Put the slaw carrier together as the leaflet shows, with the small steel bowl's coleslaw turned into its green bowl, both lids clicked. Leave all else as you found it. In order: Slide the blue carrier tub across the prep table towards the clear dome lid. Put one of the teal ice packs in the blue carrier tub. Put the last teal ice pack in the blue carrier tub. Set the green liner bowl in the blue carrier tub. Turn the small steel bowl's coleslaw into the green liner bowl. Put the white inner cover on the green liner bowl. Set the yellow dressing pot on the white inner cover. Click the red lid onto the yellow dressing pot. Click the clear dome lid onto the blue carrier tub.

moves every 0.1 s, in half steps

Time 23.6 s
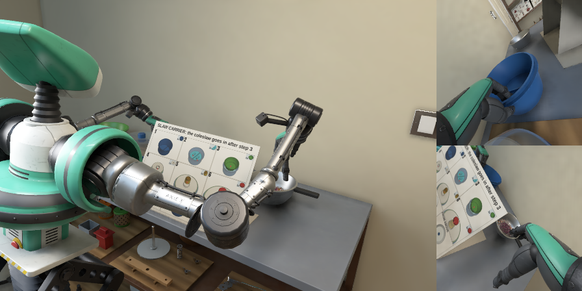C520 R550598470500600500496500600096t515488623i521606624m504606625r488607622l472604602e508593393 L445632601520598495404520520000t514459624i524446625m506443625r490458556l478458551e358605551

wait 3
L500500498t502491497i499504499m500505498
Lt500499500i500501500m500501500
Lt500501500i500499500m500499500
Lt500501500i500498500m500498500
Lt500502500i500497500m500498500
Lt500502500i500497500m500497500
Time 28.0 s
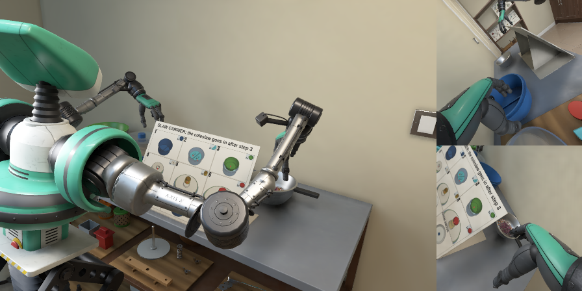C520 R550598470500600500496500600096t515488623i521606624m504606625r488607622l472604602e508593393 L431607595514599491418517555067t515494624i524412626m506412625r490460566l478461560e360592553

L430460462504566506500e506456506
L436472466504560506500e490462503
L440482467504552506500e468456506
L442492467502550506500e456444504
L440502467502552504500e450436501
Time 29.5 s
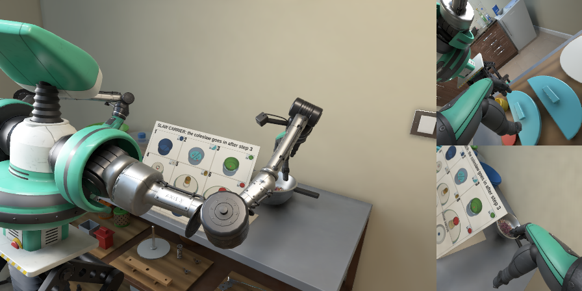C520 R550598470500600500496500600096t515488623i521606624m504606625r488607622l472604602e508593393 L390630573500600500556500583069t515495624i524411625m506411625r490460566l478461560e337571553

hold
hold
L500498500498500500500
hold
L500500500
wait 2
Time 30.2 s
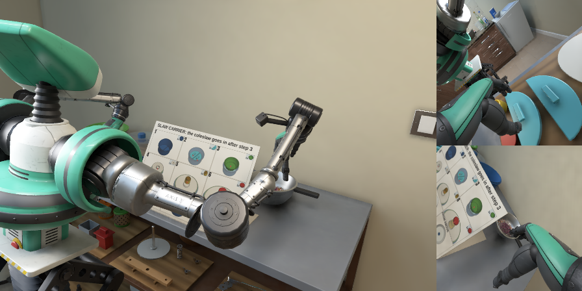C520 R550598470500600500496500600096t515488623i521606624m504606625r488607622l472604602e508593393 L390630573500600500558500582069t515495624i524411625m506411625r490460566l478461560e337571553

L508518498t500497500i500501500m500502500e510498501
L514538497t500496500m500501500
L512544497t501490500i499504500m500504499r500500499l500500499
L506540498t500499500i499500500m500501500r500499500l501500500
L502534500t500492500i500504500m500505500r500500499l500500499
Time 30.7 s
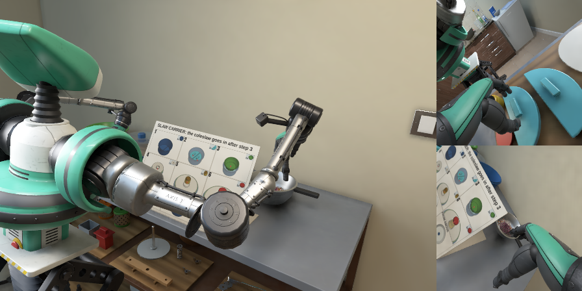C520 R550598470500600500496500600096t515488623i521606624m504606625r488607622l472604602e508593393 L393639572500600500558500582060t515489624i523413625m506414625r490460565l479461559e340574554

L500530500t500503500i500501500m500501500r500500501l500500501
L500518500
Lm500499500
Lt500505500
hold
L500502500500500500500t499498500i500503500m500503500
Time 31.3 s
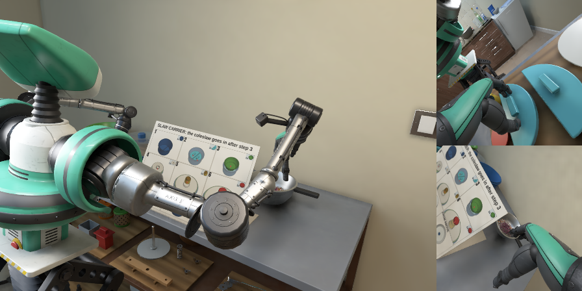C520 R550598470500600500496500600096t515488623i521606624m504606625r488607622l472604602e508593393 L393643572500600500557500582060t515490624i523415625m506415625r490460566l478461560e340576554

L500500500t499495500i500505500m500505500
L500498502
Lt500495500i500505500m500505500
Lt500496500i500505500m500505500
Lt500496500i501500500m500501500
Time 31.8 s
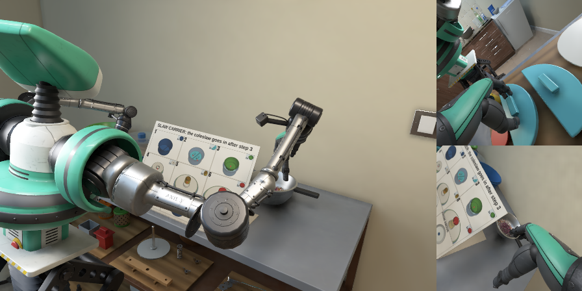C520 R550598470500600500496500600096t515488623i521606624m504606625r488607622l472604602e508593393 L393642573500600500557500582049t515485624i523420626m506421625r490460566l478461560e340575554

Li500498500m500499500
Lt500496500
Li500504500m500503500r500500499l501500499
Lt501491499i500508499m500506499r500500497l501500497
Lt501487498i500509499m500508499
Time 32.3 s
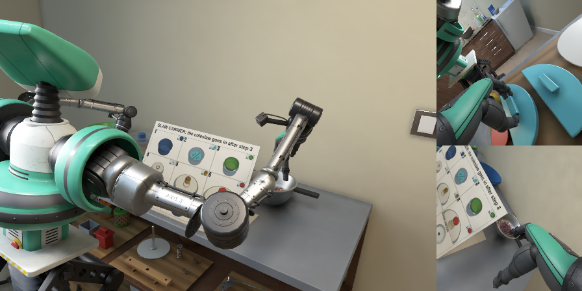C520 R550598470500600500496500600096t515488623i521606624m504606625r488607622l472604602e508593393 L393642572500600500558500582044t515482624i524422625m506422625r490460564l479461558e340575554

Lr500500497l501500497
Lt501486497i499508499m500508498r500500497l501500497
Lr500500497
Lr500500497l500500498
Lr500500497l500500498
hold
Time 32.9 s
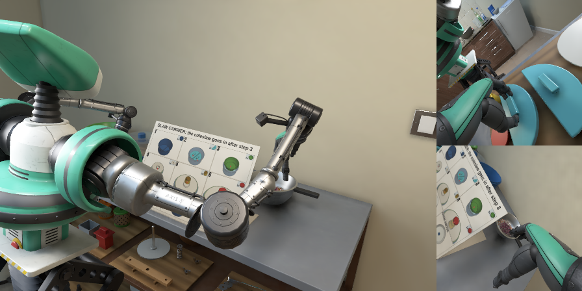C520 R550598470500600500496500600096t515488623i521606624m504606625r488607622l472604602e508593393 L393642573500600500557500582043t515481624i524422625m506423625r491460559l479461554e340575554

L500490498m500507499r500499498l500499498
L500480500
L500466500
L498458500r499499499l500499499e494482496
L498454498e496476496
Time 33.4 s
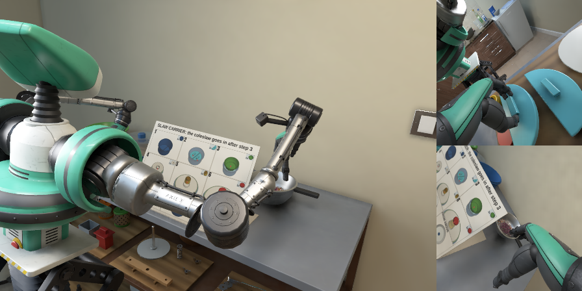C520 R550598470500600500496500600096t515488623i521606624m504606625r488607622l472604602e508593393 L393635573500600500557500582043t515481624i524422625m506423625r490459557l479459552e339573554

L500460500
L500476500r500499499l500499499
hold
hold
Lr500499499
L500494498500496500500
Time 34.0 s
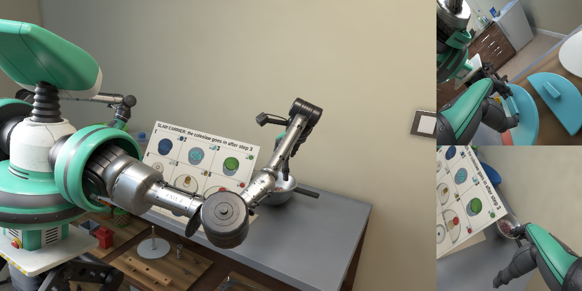C520 R550598470500600500496500600096t515488623i521606624m504606625r488607622l472604602e508593393 L393631573500600500557500582043t515481624i524422625m506423625r490458556l478458551e339571553

L500474498500484500500
L500450500500468500500
L500424500500450500500
L500408500500440500500e469474490
L500402500500434500500e469468486
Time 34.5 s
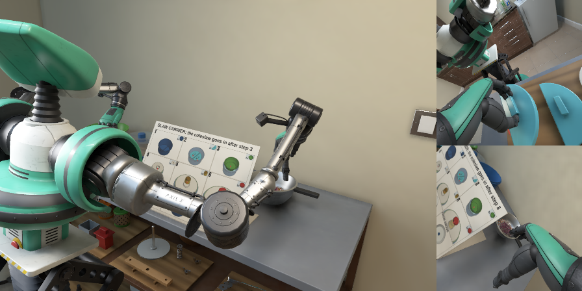C520 R550598470500600500496500600096t515488623i521606624m504606625r488607622l472604602e508593393 L393616573500600500526500596043t515481624i524422625m506423625r490457556l478458551e334567552

L500402500500434500500e467468484
L502406500500434500500
L510412501500434500500
L522426505500434502500
L538442508500434502500
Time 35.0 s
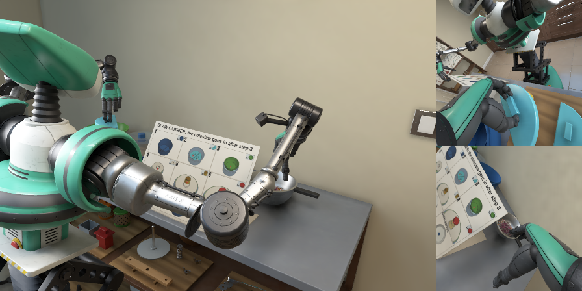C520 R550598470500600500496500600096t515488623i521606624m504606625r488607622l472604602e508593393 L395593573499600500466500594043t515481624i524422625m506423625r490457556l478458551e327561548

L559462511500434500500e502482494
L577480514502434500500e510482495
L587496515502434500500e516486499
L591508517502434500500e522484501
L591518517502434500500
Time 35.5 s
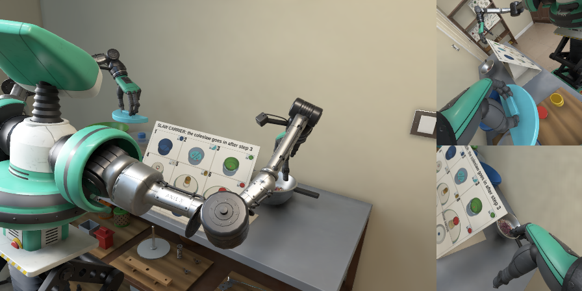C520 R550598470500600500496500600096t515488623i521606624m504606625r488607622l472604602e508593393 L415588577499600499418499557043t515481624i524422625m506423625r490457556l478458551e331556548

L591524517502434500500
L589532517502434498500
L587538517504432498500e530478496
L587542515504432500500e542470494
L587540515504434500500e558466491
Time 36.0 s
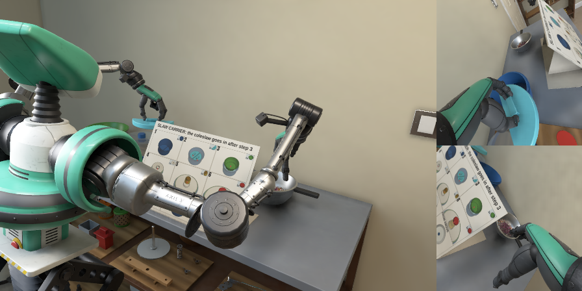C520 R550598470500600500496500600096t515488623i521606624m504606625r488607622l472604602e508593393 L439597582499600499400499498043t515481624i524422625m506423625r490457556l478458551e340551548

L587542515504434500500e568472490
L585542517504434500500e580486494
L587542517504434500500e592500495
L587542517504434500500e602506488
L587540515504434500500e613514482
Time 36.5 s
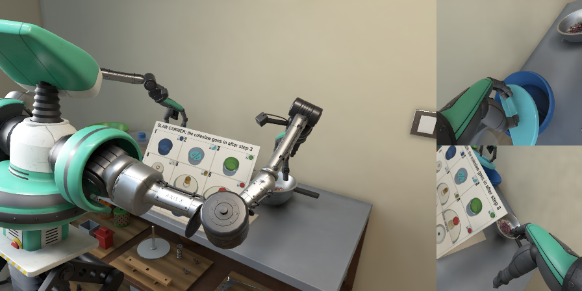C520 R550598470500600500496500600096t515488623i521606624m504606625r488607622l472604602e508593393 L462608586500600498419499441043t515481624i524422625m506423625r490457556l478458551e363549545

L585538515504436500500e615534480
L571532512504448500500e603540478
L551526509502462500500e577542482
L524512505502478502500
hold
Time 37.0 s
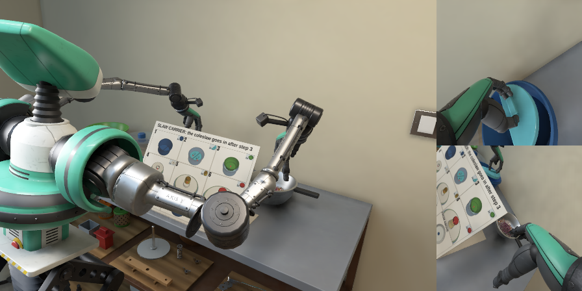C520 R550599470500600500496500600096t515488623i521606624m504606625r488607622l472604602e508593393 L478615589500600498450498413043t515481624i524422625m506423625r490457556l478458551e385558541

L498498500
hold
hold
hold
hold
hold
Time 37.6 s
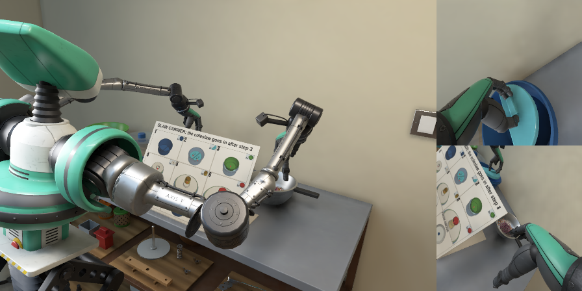C520 R550598470500600500496500600096t515488623i521606624m504606625r488607622l472604602e508593393 L478615589499600499450499413043t515481624i524422625m506423625r490457556l478458551e385558540

L502522496502504498500e493516510
Re500502500 L504548492502508498500e493532516
L502570494500508500500e493544518
L504572496500506500500e497544512
L500574496e502540508
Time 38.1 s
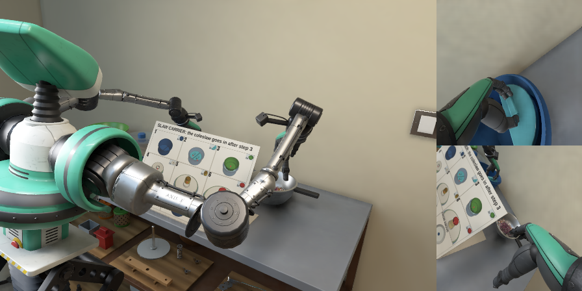C520 R550598470500600500496500600096t515488623i521606624m504606625r488607622l472604602e508593393 L479631588500600500446500416043t515481624i524422625m506423625r490457556l478458551e384566544

L500564498e504532504
L500548500t501486498m500508498e502524502
L500534500502500498500e500520504
L498526498e496522506
L498522498
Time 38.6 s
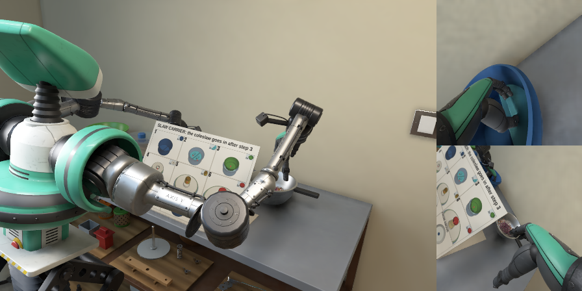C520 R550598470500600500496500600096t515488623i521606624m504606625r488607622l472604602e508593393 L479642588500600501446501416043t515481624i524423625m506423625r490457556l478458551e385573545

L498514498
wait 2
L500502500t501490499i500505500m500505499
L500500500t500496500i500502500m500502500
L500498500t500501500i500499500m500499500
Lt500501500i500498500
Lt500501500i500498500m500498500
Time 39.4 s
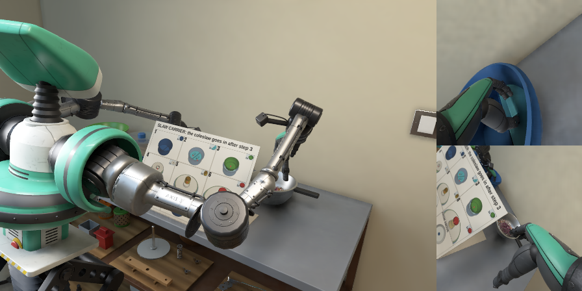C520 R550598470500600500496500600096t515488623i521606624m504606625r488607622l472604602e508593393 L479643588501600501446501416047t515484625i524421625m506422625r490457556l478458551e385574545

Lt500502500i500497500m500497500
Lt500506500i500495500m500494500r500501501l500501501
L500496500t500507500r500503503
L500486500m500496500r500502506l500501504
L500472500l500501504
L498452500l501501506
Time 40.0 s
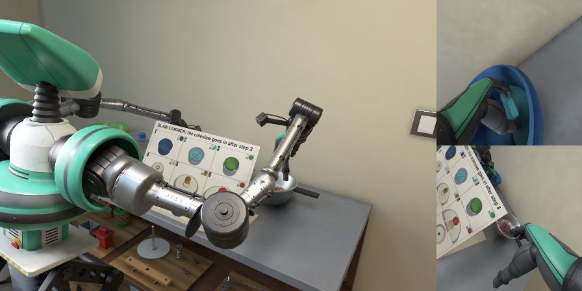C520 R550598470500600500496500600096t515488623i521606624m504606625r488607622l472604602e508593393 L479640588501600501446501416060t515491625i524416625m506416625r490460561l478460554e384573545

L500436498r500500502
L500430498r500500502l501501504
L500430500r500500502l500500502
L500438500r500500502e500470494
L498448500r500500502l500500501
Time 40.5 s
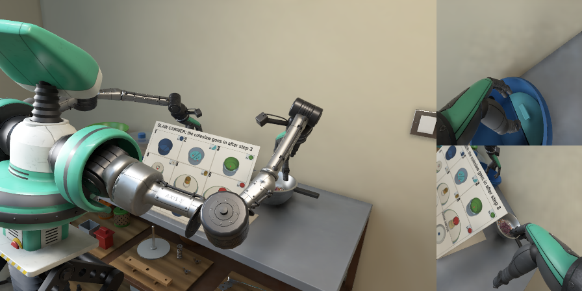C520 R550598470500600500496500600096t515488623i521606624m504606625r488607622l472604602e508593393 L479623588501600501446501416060t515491625i524416625m506416625r490460564l478461559e383566545

L500470500r500500502
hold
L500500500
hold
hold
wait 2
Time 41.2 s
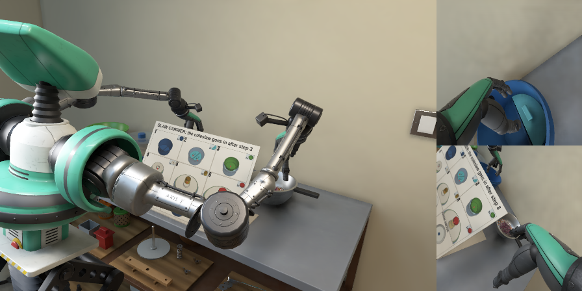C520 R550598470500600500496500600096t515488623i521606624m504606625r488607622l472604602e508593393 L479619588501600501446501416060t515491625i524416625m506416625r490460566l479461560e383564544

L474494499500500502500t500505500i500494500m500495500
L446486499
L418478501502500504500
L402476499502500504500e407464519
L394476500502500506500
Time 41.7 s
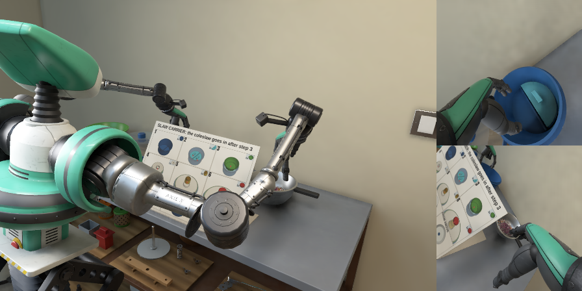C520 R550598470500600500496500600096t515488623i521606624m504606625r488607622l472604602e508593393 L460614588498600503446501416070t515496625i524410625m506411625r490460566l479461560e367558549

L394478500502500506500
L394482500500500506500
L394484500500500506500e406488497
L394488498502500506500
L394492498502500506500
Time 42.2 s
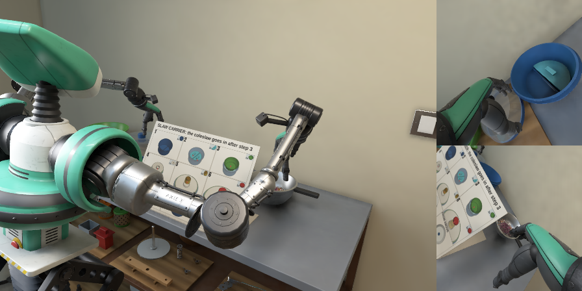C520 R550598470500600500496500600096t515488623i521606624m504606625r488607622l472604602e508593393 L435611588495600505446502416070t515496625i524410625m506411625r490460566l479461560e340554549

L392496498502500508500
L392500500
L394508500500500506500e412526475
L398516500500500508500e416530471
L400526500502500508500e420542468
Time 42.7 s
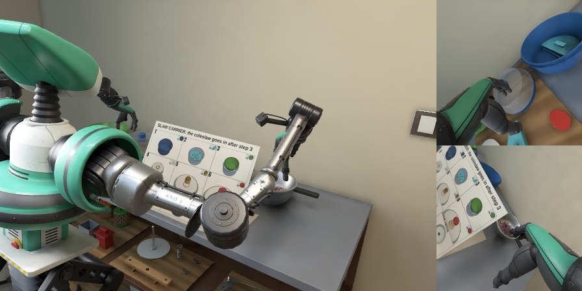C520 R550598470500600500496500600096t515488623i521606624m504606625r488607622l472604602e508593393 L404612588489599508446501416070t515496625i524410625m506411625r490460566l479461560e315561543

L402534499502498506500e422552464
L406542499502500506500e426562460
L408550499502500506500e431568456
L410556499502500506500
L416554499502500506500
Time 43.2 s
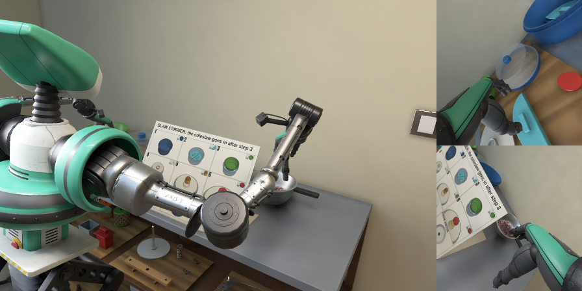C520 R550598470500600500496500600096t515488623i521606624m504606625r488607622l472604602e508593393 L379625588485598511446501416070t515496625i524410625m506411625r490460566l479461560e295578531

L430546498
L450532499
L474518499500500502500
hold
L500500500
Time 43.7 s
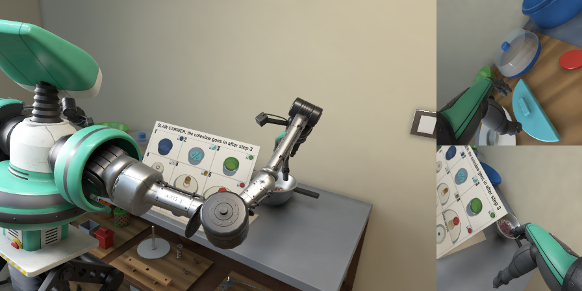C520 R550598470500600500496500600096t515488623i521606624m504606625r488607622l472604602e508593393 L370631588483598511446500416070t515496625i524410625m506411625r490460566l479461560e288586523

hold
hold
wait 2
L504518500t500496500i500504500m500504500
L508534500
L506540500
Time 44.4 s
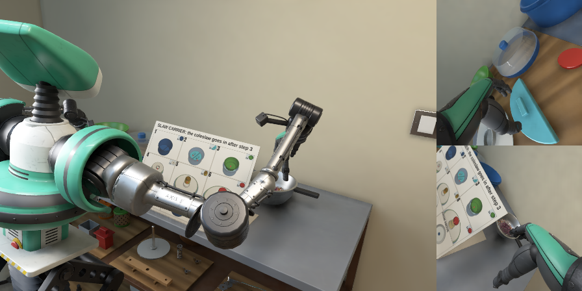C520 R550598470500600500496500600096t515488623i521606624m504606625r488607622l472604602e508593393 L371635588483598511446500416065t515493625i524413625m506414625r490460566l479461560e289585524

L504536500502500502500t500496500m500502500l500500499
L502532500t500499500m500501500
L500528498t500497500i500502500m500502500
L500516500t500501500i500501500m500499500
L498508498m500499500l500500501
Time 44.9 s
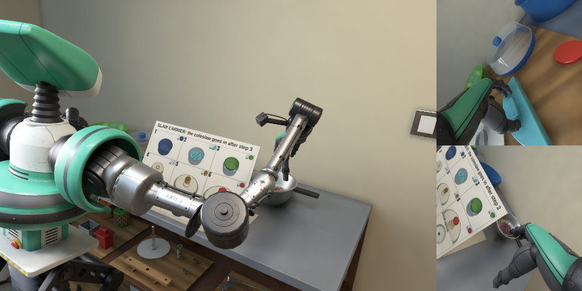C520 R550598470500600500496500600096t515488623i521606624m504606625r488607622l472604602e508593393 L371642588483598513446501416060t515490625i523415625m506416625r490460566l478461559e290585525

hold
hold
L498502500t500498500i500503500m500503500
L498498500t500496500i500505500m500505500
Lm500505500
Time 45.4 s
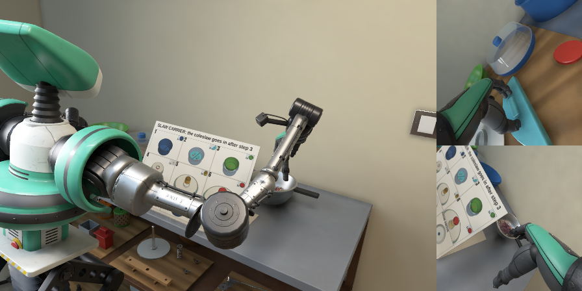C520 R550598470500600500496500600096t515488623i521606624m504606625r488607622l472604602e508593393 L371642588483598512446501416056t515489625i523417625m506418625r490460566l478461560e289585525

Lt500496500i500505500m500505500
Lt500496500i500505500m500505500
Li500505500m500505500
Lt500496500i500505500m500505500
Lt500496500i500505500m500505500
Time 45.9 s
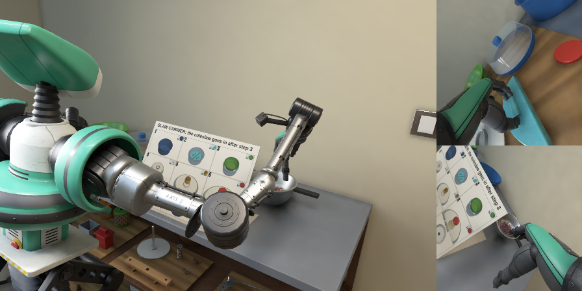C520 R550598470500600500496500600096t515488623i521606624m504606625r488607622l472604602e508593393 L371642588482598512446501416045t515485625i523424625m506426626r490460566l478461560e290585525

Lt500501500i500505500m500505500
Lt500498500i500501500m500501500
Lt500491499i500502500m500503499r500500498l501500498
Lt501484497i500504499m500504498r500500497
Lt501484497i500505499m500506498l501500497
Lt501484497i499508499m500507498r500500497l501500497
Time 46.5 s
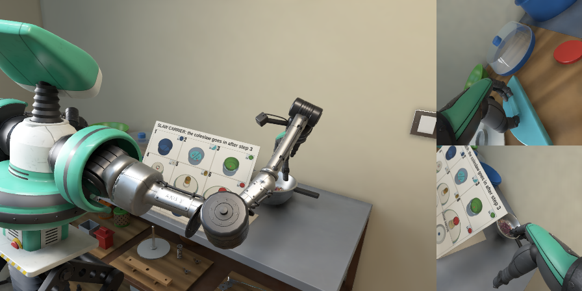C520 R550598470500600500496500600096t515488623i521606624m504606625r488607622l472604602e508593393 L371642588482598512446501416041t515482624i524424625m506428625r490460564l479461558e290585525

Li499511499r500500497
L500498500r500500497l501500498
L500492500m500502500r500500497l500500498
L500482500t500486498i498512498m500501500l500500498
L502466500r500499497l500500498
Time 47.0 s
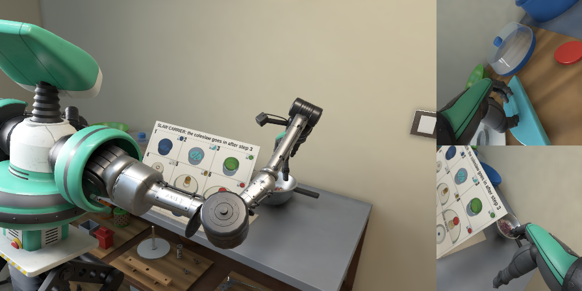C520 R550598470500600500496500600096t515488623i521606624m504606625r488607622l472604602e508593393 L371640588482598512446501416038t515481624i525423626m506432624r491460560l479461554e289585525

L502456500
L500452500t503487498l500499498
L500460500
L500476500i498513498r499499499
L500490500
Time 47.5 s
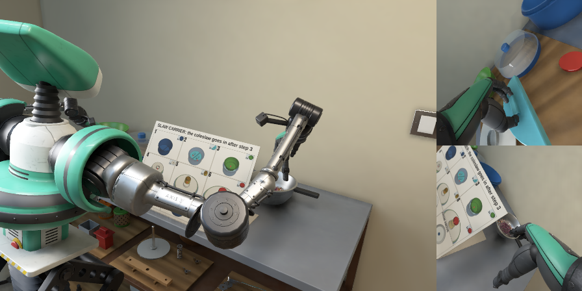C520 R550598470500600500496500600096t515488623i521606624m504606625r488607622l472604602e508593393 L371630588482598512446501416038t515481624i524423626m506432624r490459557l479460552e289584525

Ll500499499
Lr500499499
L504494500
L514476501500498500500
L528456502
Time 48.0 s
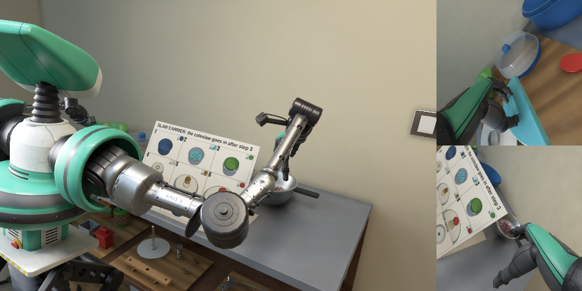C520 R550598470500600500496500600096t515488623i521606624m504606625r488607622l472604602e508593393 L372628588482598512447501415038t515481624i524423626m506432624r490458556l478459551e290583526

L546438505
L560430507
L573434508500498500500
L579446510
L585462509
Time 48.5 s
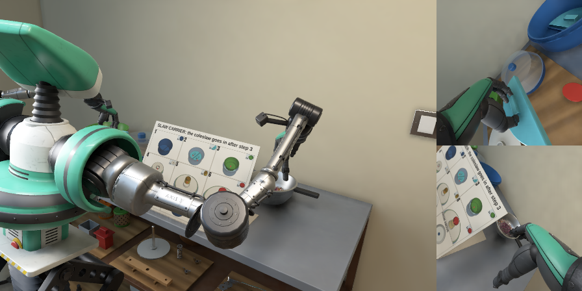C520 R550598470500600500496500600096t515488623i521606624m504606625r488607622l472604602e508593393 L389613590482598511448500415038t515481624i524423626m506432624r490458556l478459551e303571538

L591474509
L599484511500498500500i499513497m500500501r500499499l500499500
L603492512
L605496512
L605498512502500498500e599474522
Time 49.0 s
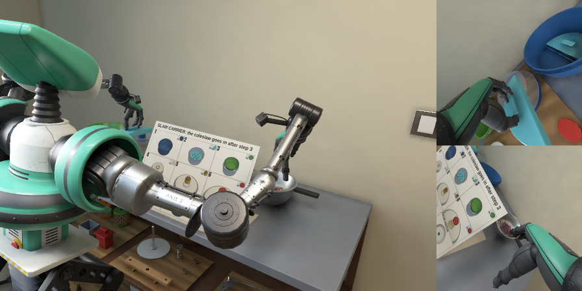C520 R550598470500600500496500600096t515488623i521606624m504606625r488607622l472604602e508593393 L415609593481598510449499414038t515481624i524424625m506432625r490457556l478458551e328561549

L605498512502498498500
L603498512
L603504512
L603506512
L601514512502498500500e606510490
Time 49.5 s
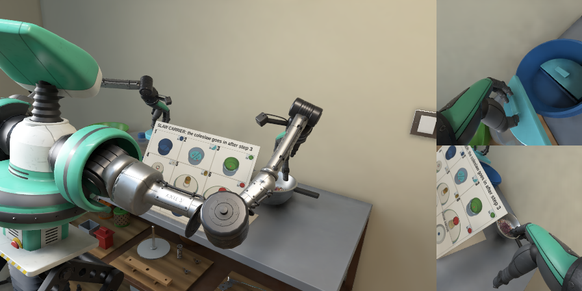C520 R550598470500600500496500600096t515488623i521606624m504606625r488607622l472604602e508593393 L443610596481598510449499414038t515481624i524424625m506432625r490457556l478458551e356560551

L595520513e603512484
L577522510
L554518507504500498500
L526508507
hold
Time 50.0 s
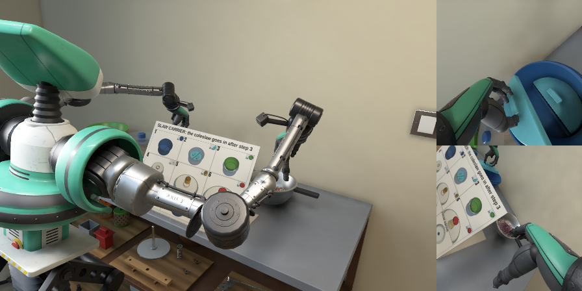C520 R550598470500600500496500600096t515488623i521606624m504606625r488607622l472604602e508593393 L462615598481598510450500413038t515481624i524424625m506432625r490457556l478458551e376564547

hold
hold
hold
hold
hold
hold
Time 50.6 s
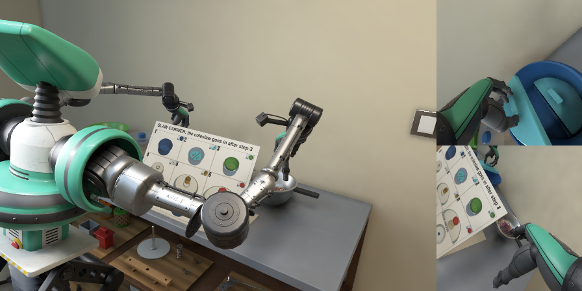C520 R550598470500600500496500600096t515488623i521606624m504606625r488607622l472604602e508593393 L462615598482598511450500413038t515481624i524424625m506432625r490457556l478458551e376564547

L498522500500496500500
L496548500500492500500
L496568500500492500500
L496574500e506530506
L498572498500498500500e506526502
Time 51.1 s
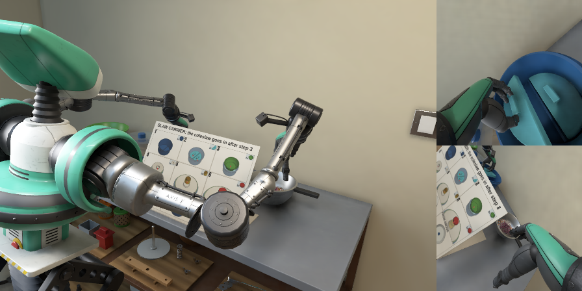C520 R550598470500600500496500600096t515488623i521606624m504606625r488607622l472604602e508593393 L461628598481598510454500411038t515481624i524424625m506432625r490457556l478458551e377569548

L498562498e506524502
L498546498e504520502
L498536500e504518502
L500524500498500498500e504514502
L500522498e502510500
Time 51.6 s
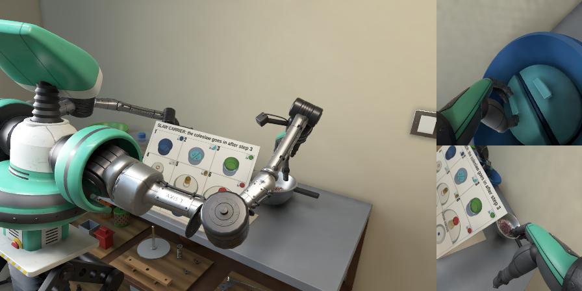C520 R550598470500600500496500600096t515488623i521606624m504606625r488607622l472604602e508593393 L461641598481598509455500411038t515481624i524424625m506432625r490457556l478458551e378575548

L500514498
Lt503486498i498511499m501499500
hold
hold
L500502500t502490499i498508499
L500500500t501496500i499503500
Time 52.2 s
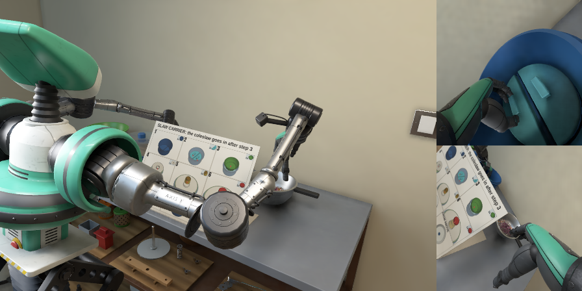C520 R550598470500600500496500600096t515488623i521606624m504606625r488607622l472604602e508593393 L461642598482598509455500411038t515481625i524424626m506432625r490457556l478458551e378575548

Lt500501500i500499500
Lt500501500m500498500
Lt500502500i500498500m500497500
Lt500502500i500497500m500496500
Lt500505500i500494500m500491501r500501501l500501501
L500498500i500492499m500486500r500501502
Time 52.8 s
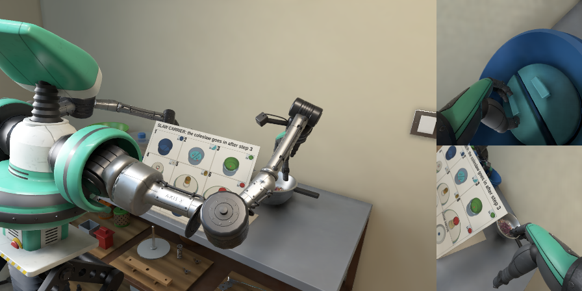C520 R550598470500600500496500600096t515488623i521606624m504606625r488607622l472604602e508593393 L461642598482598509455500411046t515485625i524420626m506428625r490457556l478458551e378575548

L500488500i500493500m500486500r500501505l500501504
L500472500m500493500r500501504l501502506
L498452500i500502500m500500501r500501506
L498436500i500505500m500503500r500501505l500500503
L498428500i500505500r500501505l500500502
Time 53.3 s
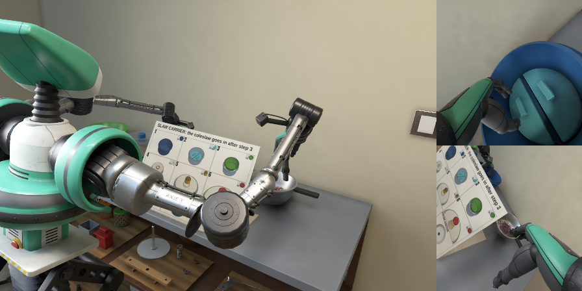C520 R550598470500600500496500600096t515488623i521606624m504606625r488607622l472604602e508593393 L461633598482598509455500411057t515488625i524416625m506417626r490459563l478460557e377571548

L500430500t500499500r500500502l500500502
L500438500r500500501e502468494
L500448500r500500501
L500468500
hold
